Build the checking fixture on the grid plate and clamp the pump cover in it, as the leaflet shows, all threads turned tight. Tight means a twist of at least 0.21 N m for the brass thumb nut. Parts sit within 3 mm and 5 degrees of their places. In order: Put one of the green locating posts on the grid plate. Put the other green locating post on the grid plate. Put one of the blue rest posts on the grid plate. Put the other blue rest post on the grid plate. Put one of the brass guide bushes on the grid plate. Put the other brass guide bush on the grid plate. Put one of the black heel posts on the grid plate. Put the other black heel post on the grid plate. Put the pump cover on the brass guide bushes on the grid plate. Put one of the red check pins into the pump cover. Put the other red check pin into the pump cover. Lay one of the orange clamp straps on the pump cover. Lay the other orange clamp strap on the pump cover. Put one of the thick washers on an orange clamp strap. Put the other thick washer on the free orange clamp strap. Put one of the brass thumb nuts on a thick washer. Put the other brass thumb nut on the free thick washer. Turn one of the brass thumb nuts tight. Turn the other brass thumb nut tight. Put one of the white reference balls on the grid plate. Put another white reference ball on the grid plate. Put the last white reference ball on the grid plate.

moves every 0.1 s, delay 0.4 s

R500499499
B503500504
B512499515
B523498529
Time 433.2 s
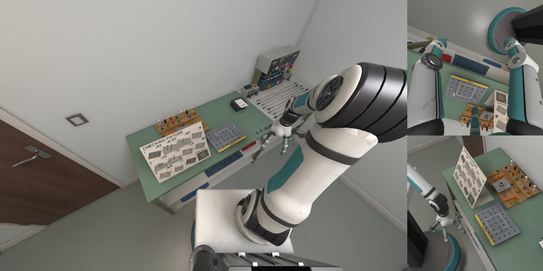C554 R598660358500600500400500501158t500410647i585472647m553573647r447573647l415472647e560533289

B533497541
B540497549
B544497554
B543497554
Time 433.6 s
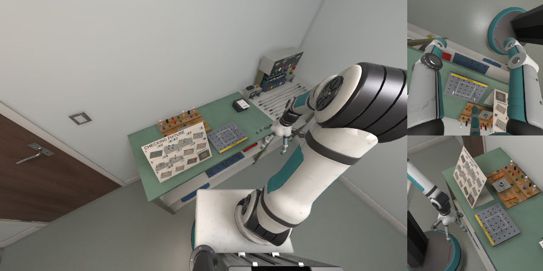C553 R598659359500600500400500501158t500410647i585472647m553573647r447573647l415472647e560533289

B538498549
B531498540
B522498528
B511499514
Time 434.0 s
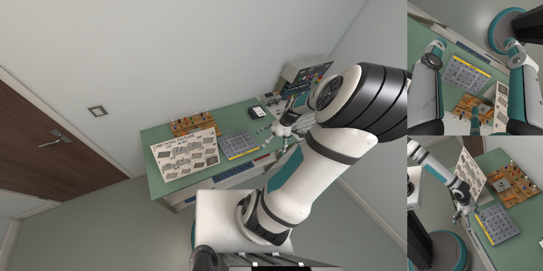C554 R597660358500600500400500501158t500410647i585472647m553573647r447573647l415472647e560533286

hold
hold
hold
hold
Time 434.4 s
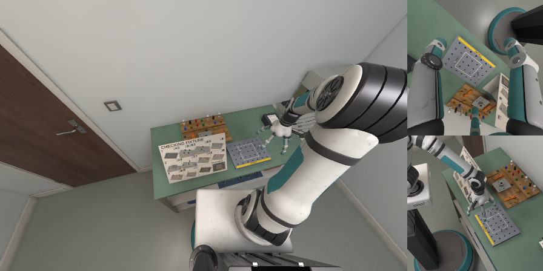C554 R597660358500600500400500501158t500410647i585472647m553573647r447573647l415472647e560533287

hold
hold
hold
hold
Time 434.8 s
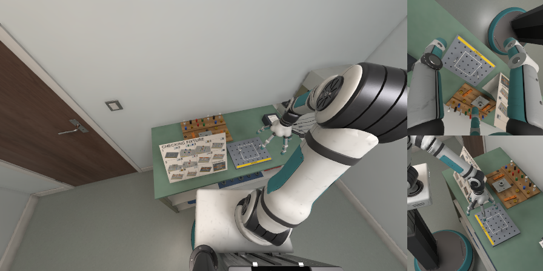C554 R598660359500600500400500501158t500410647i585472647m553573647r447573647l415472647e560533289

R500500499
R500505499e500506500
R500512499e500513500
R500519498e500519501
R500524499e501521503
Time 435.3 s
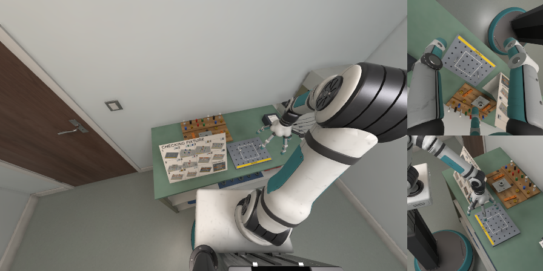C554 R598660359500600500400500501158t500410647i585472647m553573647r447573647l415472647e560533289

R500524499e501522503
R500520499e500521500
R500519498e500521499
R500519498e500521500
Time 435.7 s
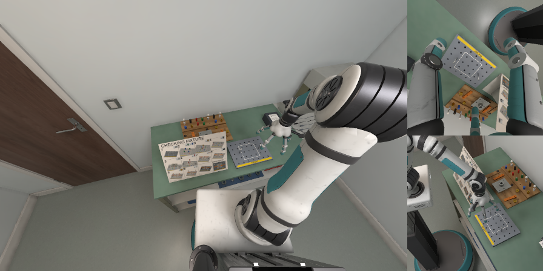C554 R597661359500600500400500501158t500410647i585472647m553573647r447573647l415472647e560533289

R500520499e500520500
R500519499e500520500
R500516499e499519498
R501510499e498516496
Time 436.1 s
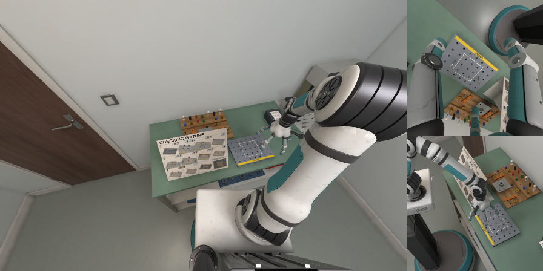C554 R597662359500600500400500501158t500410647i585472647m553573647r447573647l415472647e560534290

hold
hold
R500499499
hold
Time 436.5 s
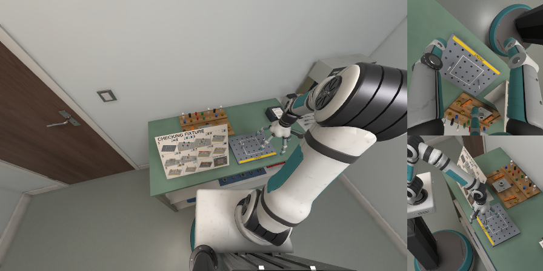C554 R597661358500600500400500501158t500410647i585472647m553573647r447573647l415472647e560534290

hold
R493502505500501500500t500503500i497501500m498498500r502498500l503501500
R485503512500503500500t500506500i494502500m496495500r504495500l506502500
R479504518500504500500t500509500i492503500m495493500r505493500l508503500
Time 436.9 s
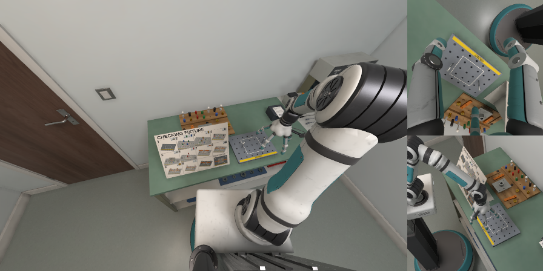C554 R598660359500600500400500501158t500410647i585472647m553573647r447573647l415472647e560533289

R476505520501504500500t500510500i491503500m494492500r506492500l509503500
R475506520501504500500t500509500i490503500m494492500r506492500l510503500
R475505520501505501500t500507500i490503500m494491500r506491500l510503500
R475505521501505501500t500505500i490503500m494491500r506491500l510503500
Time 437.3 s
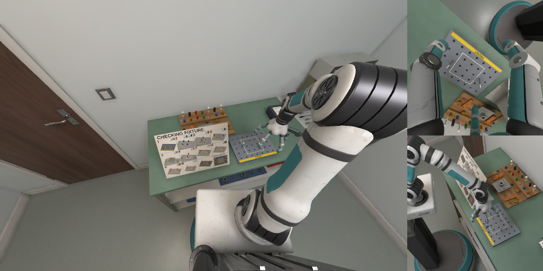C554 R593661362500600500400500504154t500415647i581474647m550569647r450569647l419474647e559534291

R476506521501505500500t500505500i490503500m494491500r506491500l510503500
R476506521501506500500t500506500i490503500m494491500r506491500l510503500
R475505520501506501500t500507500i490504500m494491500r506491500l510504500
R475505520501506501500t500508500i489504500m493491500r507491500l511504500
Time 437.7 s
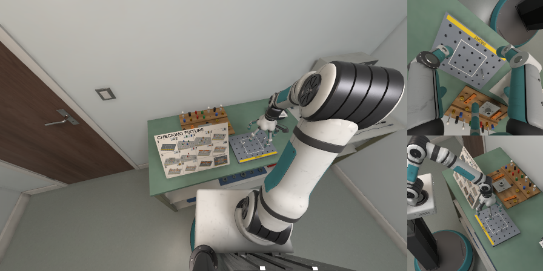C554 R582664372500600501401500511130t500426647i569478647m542559647r458559647l431478647e557536296

R476505520501506501500t500509500i489504500m493491500r507491500l511504500
R476505520501506500500t500509500i489503500m493491500r507491500l511503500
R476505521501506500500t500509500i489503500m493491500r507491500l511503500
R476505521501506501500t500508500i489503500m493490500r507490500l511503500
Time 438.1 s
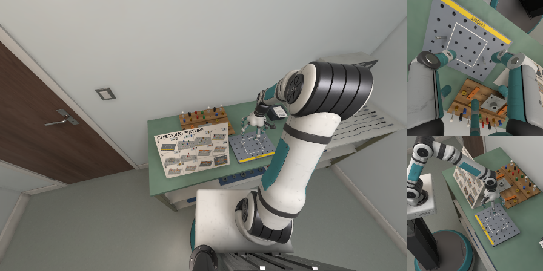C554 R571666381500600501402500519108t500434647i557482647m535548647r465548647l443482647e554539303

R476505521501506501500t500509500i489504500m493490500r507490500l511504500
R476505520501506501500t500510500i489504500m493490500r507490500l511504500
R475506520501506501500t500511500i489504500m493490500r507490500l511504500
R476506521501506500500t500511499i488504499m493490499r507490499l512504499
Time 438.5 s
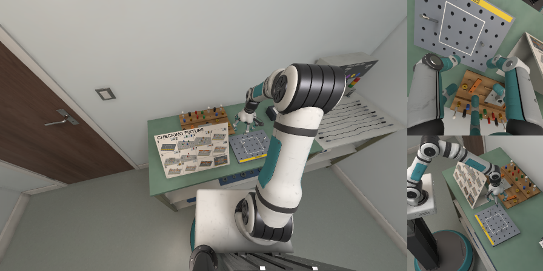C554 R561669391500600502404499529083t500445647i544485647m527537647r473537647l456485647e551542309

R476505521501507500500t500511499i494502499m496495499r504495499l506502499
R476505520501507501500t500511500i494502500m496495500r504495500l506502500
R476505520501506501500t500511500i495501500l505501500
R476505521501506501500t500511500i496501500m498497500r502497500l504501500
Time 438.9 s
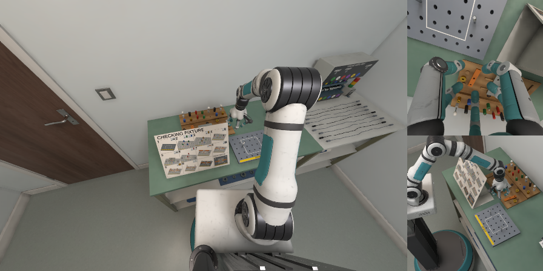C554 R550672401499600503407498538055t500457647i531490647m519526647r481526647l469490647e547547316

R476505521501506501500t500510496i484505493m490486493r510486493l516505493
R477505520501506501500t500501500i499500500m500499500r500499500l501500500
R476505520501506501500t500501501
R476505521501506500500t500507498i492503496m495494496r505494496l508503496
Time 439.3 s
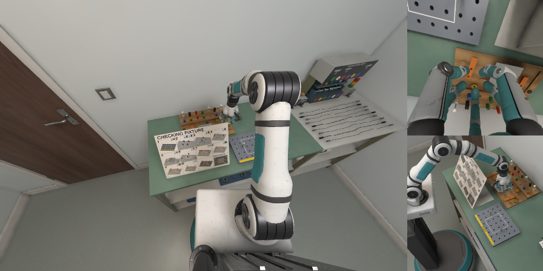C554 R540674409499600504411498546039t500469647i525492647m515521647r485521647l475492647e543553323

R476505521501506500500t500501501i503499501m502503501r498503501l497499501
R477505521501506501500
R476505520501506501500t500496502
R476505520501506501500
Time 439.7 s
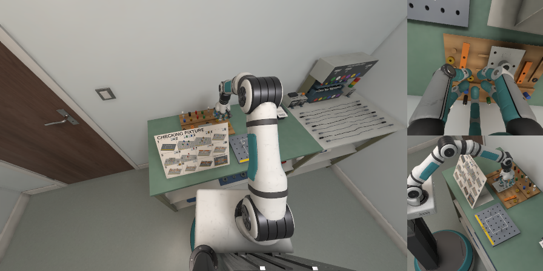C554 R528677420499600505416497555028t500476646i520493646m512517646r488517646l480493646e538561329

R476504521501505501500
R477505521501505501500
R477506520501505501500
R477508520501505501500
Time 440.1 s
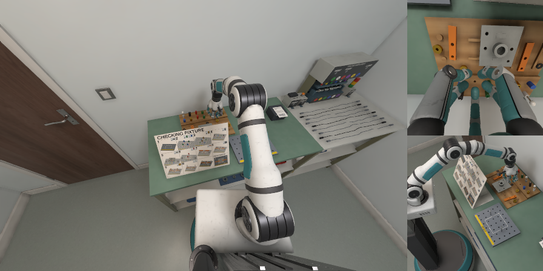C554 R519679428499600505421496561029t500477647i521493646m513518646r487518646l479493646e533570335

R478510519501505501500
R482517515501504500500
R487521511501503500500
R494519505
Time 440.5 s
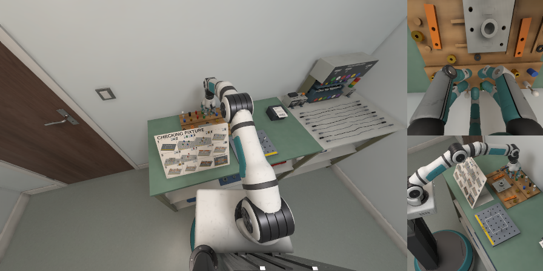C554 R507682439498600506427495568031t500476647i522493646m514519647r486519647l478493646e528583340

R499513501
R501506499
hold
hold
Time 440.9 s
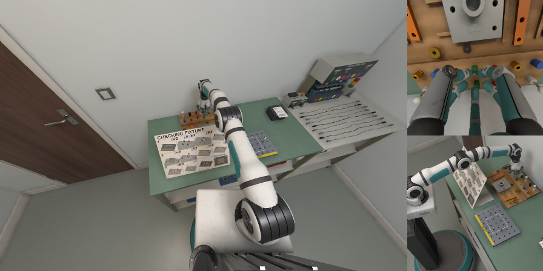C554 R499691445499600506431495572031t500476647i522493646m514519647r486519647l478493646e524602344

hold
hold
R502498497
R502497497
R502497497
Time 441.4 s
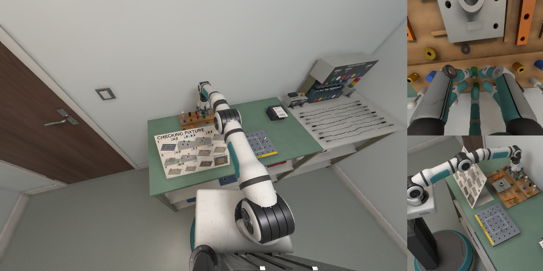C554 R499693446499600507431494572031t500476647i522493646m514519647r486519647l478493646e524606345

hold
hold
R502501500500501501500
R502504501
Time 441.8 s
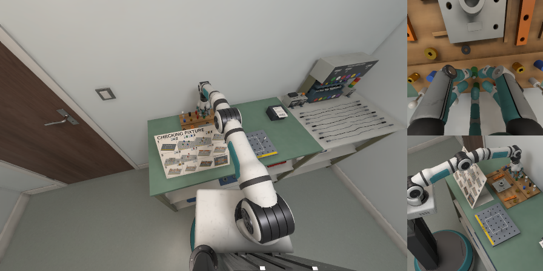C554 R499693446499600507431494572031t500476647i522493646m514519647r486519647l478493646e524604345

R502512501
R501518499
R501519498
R501513499
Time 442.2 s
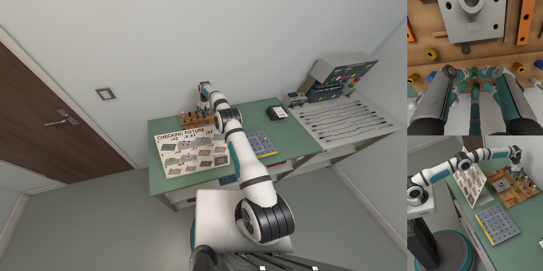C554 R500693446498600507431494572031t500476647i522493646m514519647r486519647l478493646e524605345

R501506498
hold
R501498498
hold
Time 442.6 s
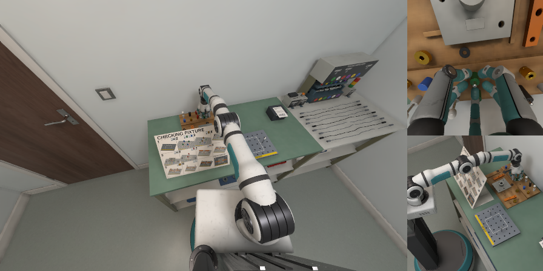C554 R500701446498600507431494573031t500476647i522493646m514519647r486519647l478493646e524612345

Rt500502500i499501500m499499500r501499500l501501500
Rt500505500i496502500m497496500r503496500l504502500
Rt500505500
Rt500505500i496501500m497496500r503496500l504501500
Rt500504500i495501500m497496500r503496500l505501500
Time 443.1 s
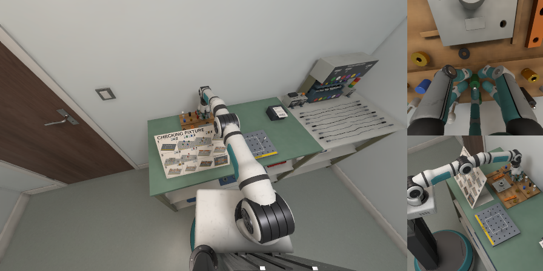C554 R500702446498600507431494572031t500476647i522493646m514519647r486519647l478493646e524613346

Rt500507497i491503496m494492496r506492496l509503496
Rt500515491i480506487m487483487r513483487l520506487
Rt500517489i478507484m486480483r514480483l523507484
R501497498t500515491i481506487m488483486r512483486l519506487
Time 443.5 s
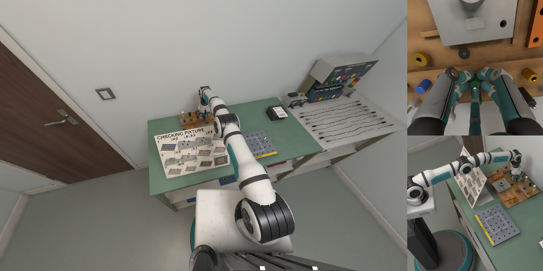C554 R500702446498600507431494572022t500481647i519494646m511516647r489516647l481494646e524613346

R502488498t500515491i481507487m487483486r513482486l520507487
R503479497t500517489i478508485m486481484r514480484l523507484
R511478492500502500500t500518489i477508484m485480483r514479483
R520482486499504500500t500519488i476508483m484479482r515478481l525508482
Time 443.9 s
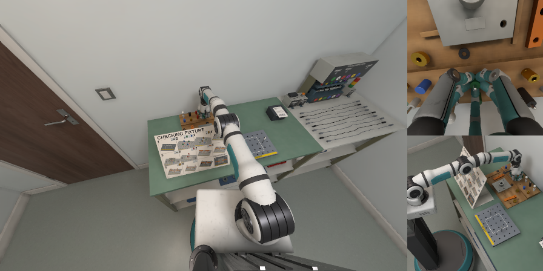C554 R500702446498600507431494572014t500485646i514495645m509512645r491512646l485495645e524613345

R526484482499506500500i476508482m484479481
R534487476500508500500
R542490471500509500500
R546491468499511500500
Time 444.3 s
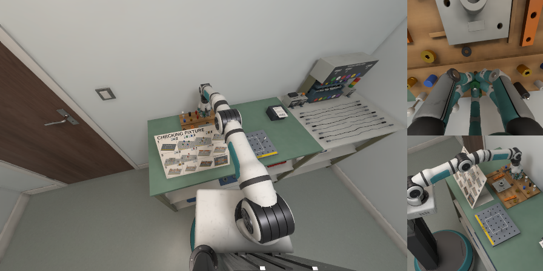C554 R501696445498600507432494573014t500485646i514495645m509512645r491512645l486495645e525604345

R546492467499512500500
R545493467499512500500
R545493467499513500500
R544492466499514500500
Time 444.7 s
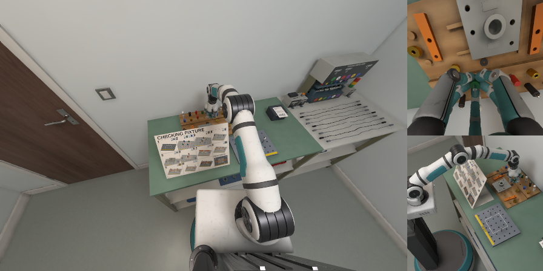C554 R516691435499600507441494580014t500485646i514495645m508512645r491512645l486495645e531583341

R543492465499514500500
R541493464499514500500
R540493462499513500500
R539493460499513499500
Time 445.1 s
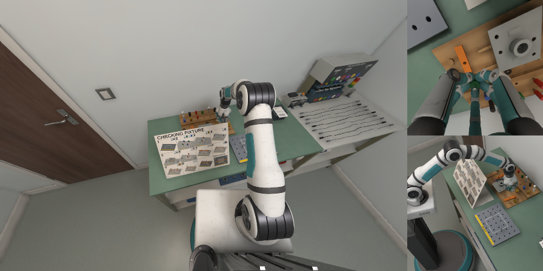C554 R535688421499600506457494590014t500485646i514495645m508512645r491512645l486495645e540567334

R537493459499513499500
R534493458499512500500
R533494456499511500500
R531496454499511499500
